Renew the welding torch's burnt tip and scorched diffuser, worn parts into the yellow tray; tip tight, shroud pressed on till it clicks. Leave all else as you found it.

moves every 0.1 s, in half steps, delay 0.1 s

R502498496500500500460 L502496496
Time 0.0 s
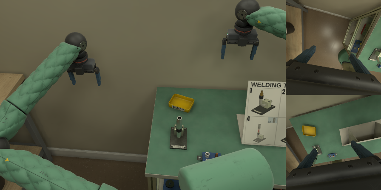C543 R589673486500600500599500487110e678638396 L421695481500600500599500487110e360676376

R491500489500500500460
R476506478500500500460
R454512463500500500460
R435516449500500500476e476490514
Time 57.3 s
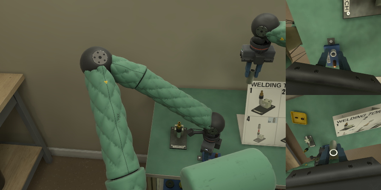C543 R595673454500600500599500487024e694639378 L554756418500600500545500589021e449634435

hold
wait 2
L497480499
L494458502e478492486
L482436509e455488475
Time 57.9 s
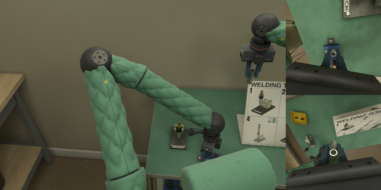C543 R595673454500600500599500487024e693639378 L554753419500600500545500589016e446633433

L468422517e431496469
L454416528e415504465
L444418535e411510460
L440416540e411514460
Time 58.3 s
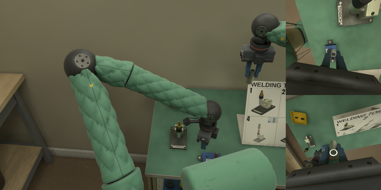C543 R595673454500600500599500487024e693639378 L547737424500600500545500589016e429632424

L437420539e417518462
L434420541e420520462
L434428541e428522464
L439442538e441524472
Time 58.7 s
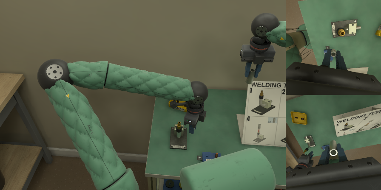C543 R595673454500600500599500487024e694639378 L534721432500600500545500589016e411635414

L447464533e455524482
L467492522e476518497
L483510511
L494512502501502502500
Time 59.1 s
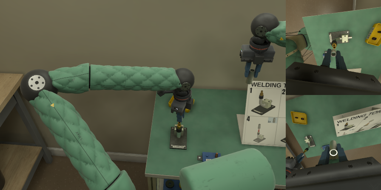C543 R595673454500600500599500487024e694639379 L524715439500600500545500589016e403639411

L499504498
hold
hold
hold
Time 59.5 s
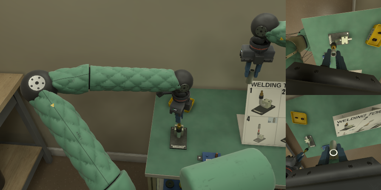C543 R595673454500600500599500487024e694639379 L524717439500600500546500589016e403639411

hold
L502498499
hold
hold
hold
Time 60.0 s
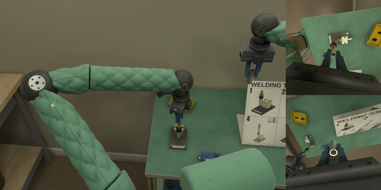C543 R595673454500600500599500487024e694639379 L524717439500600500546500589016e404639411

L501508497
L501518497
L501520497
L499516498
L499508498
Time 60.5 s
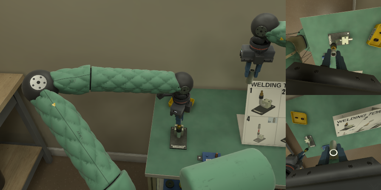C543 R595673454500600500599500487024e694639379 L524721439500600500546500589016e404640413

hold
hold
L501506497
L501514497
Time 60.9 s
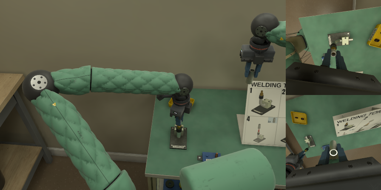C543 R595673454500600500599500487024e694639378 L524722439500600500546500589016e404640413

L501514497
L499508498500500500516
L499502498
hold
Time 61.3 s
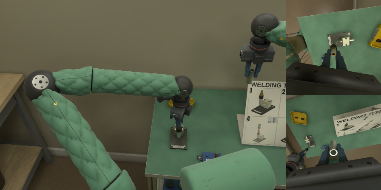C543 R595673455500600500599500487024e694639379 L524725439500600500546500589016e404641414

L501498497
hold
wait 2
L499476498
L502458496500502500500e503490493
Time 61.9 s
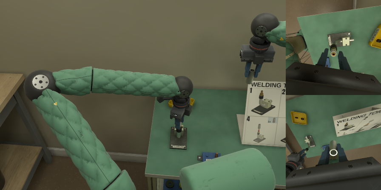C543 R595673454500600500599500487024e694639378 L524724439499600500546500589032e404641414

L517460489500504500500e516482499
L535478477500506500500e535480513
L559504466500506500500e560478532
L579526457500506500500e583474546
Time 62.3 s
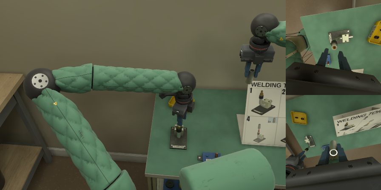C543 R595673454500600500599500487024e694639378 L529718436500600500549500587032e410636414

L589540453500506500500e599474552
L589548450e606480552
L585554451499504498500e608486551
L582560450499506498500
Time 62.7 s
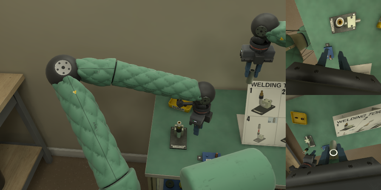C543 R595673455500600500599500487024e693639379 L548727427499600500552500586032e432630423

L576566455501506497500
L566568461501506497500
L541558475
L519546485500504500500
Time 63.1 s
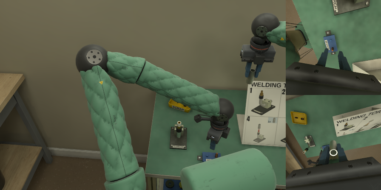C543 R595673454500600500599500487024e693639379 L562740419499600500555500583032e449629430

L503522493
hold
hold
hold
